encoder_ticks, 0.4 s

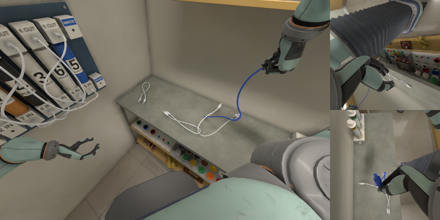R joints 106 118 -70 128 -129 145 -11, 282 -444 1320, 67 -34 -66, -69 2 -72, 0, tips 13 34 105, 14 45 106, 6 38 53. L joints 25 74 -40 114 -73 60 -8, 379 196 1024, 59 -71 -39, 79 42 44, 25, tips 13 -20 105, 18 -58 105, 4 -59 105. Torso joints 364. Base. Head -20 48. Camera 78 -27 1492, 61 -23 -76, -34 -94 1
3254,3390,1249,3502,578,3693,1921,0,13,34,105,14,45,106,6,38,53,2330,2888,1588,3340,1213,2733,1956,25,13,-20,105,18,-58,105,4,-59,105,364,0,0,2048,1820,2593

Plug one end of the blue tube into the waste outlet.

3262,3347,1281,3478,564,3718,1925,0,16,62,91,20,15,90,6,38,52,2329,2888,1588,3341,1213,2732,1956,25,12,-20,104,18,-58,104,4,-59,105,364,0,0,2048,1820,2593
